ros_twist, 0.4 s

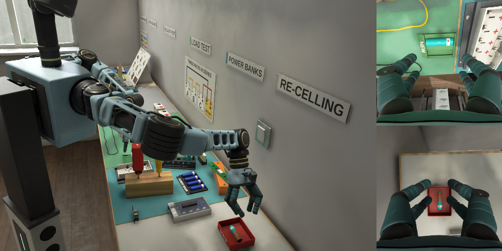R 281 -642 149, -25 -41 -87, -85 52 0, 28, tips 19 -22 131, 19 22 131, -19 22 131, -19 -22 131. L 376 46 85, -14 10 -98, -58 -81 0, 79, tips 19 48 131, 19 -48 131, -19 -48 131, -19 48 131. Base. Camera -382 -948 762, 70 58 -42, 65 -76 3

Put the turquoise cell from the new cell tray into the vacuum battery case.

right_twist: {linear: {x: 0.000, y: 0.000, z: 0.000}, angular: {x: 0.00, y: 0.00, z: 0.00}}
right_gripper: {position: 0.028}
right_thumb: {thumb_x: 0.000, thumb_y: 0.000, thumb_z: 0.000}
right_index: {index_x: 0.000, index_y: 0.000, index_z: 0.000}
right_middle: {middle_x: 0.000, middle_y: 0.000, middle_z: 0.000}
right_ring: {ring_x: 0.000, ring_y: 0.000, ring_z: 0.000}
left_twist: {linear: {x: 0.007, y: -0.008, z: -0.121}, angular: {x: 0.01, y: -0.01, z: 0.09}}
left_gripper: {position: 0.080}
left_thumb: {thumb_x: 0.000, thumb_y: 0.000, thumb_z: 0.000}
left_index: {index_x: 0.000, index_y: 0.000, index_z: 0.000}
left_middle: {middle_x: 0.000, middle_y: 0.000, middle_z: 0.000}
left_ring: {ring_x: 0.000, ring_y: 0.000, ring_z: 0.000}
cmd_vel: {linear: {x: 0.000, y: 0.000}, angular: {z: 0.000}}
